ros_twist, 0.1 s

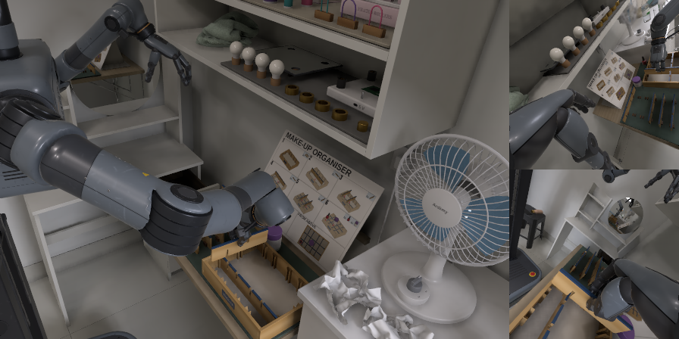R 504 -147 913, -1 8 -100, -19 98 8, 0, tips 17 38 123, 24 54 124, 6 53 124, -13 42 56. L 430 302 1214, 0 0 -100, -92 39 0, 96, tips 17 13 122, 29 -106 123, 6 -107 125, -18 -107 121. Base. Camera 179 -911 1669, 36 76 -54, 92 -39 6

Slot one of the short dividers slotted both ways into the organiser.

right_twist: {linear: {x: 0.004, y: 0.000, z: -0.017}, angular: {x: -0.03, y: 0.04, z: 0.07}}
right_gripper: {position: 0.000}
right_thumb: {thumb_x: 0.000, thumb_y: 0.000, thumb_z: 0.000}
right_index: {index_x: 0.000, index_y: 0.000, index_z: 0.000}
right_middle: {middle_x: 0.000, middle_y: 0.000, middle_z: 0.000}
right_ring: {ring_x: 0.000, ring_y: 0.000, ring_z: 0.000}
left_twist: {linear: {x: 0.000, y: 0.000, z: 0.000}, angular: {x: 0.00, y: 0.00, z: 0.00}}
left_gripper: {position: 0.096}
left_thumb: {thumb_x: 0.000, thumb_y: 0.000, thumb_z: 0.000}
left_index: {index_x: 0.000, index_y: 0.000, index_z: 0.000}
left_middle: {middle_x: 0.000, middle_y: 0.000, middle_z: 0.000}
left_ring: {ring_x: 0.000, ring_y: 0.000, ring_z: 0.000}
cmd_vel: {linear: {x: 0.000, y: 0.000}, angular: {z: 0.00}}
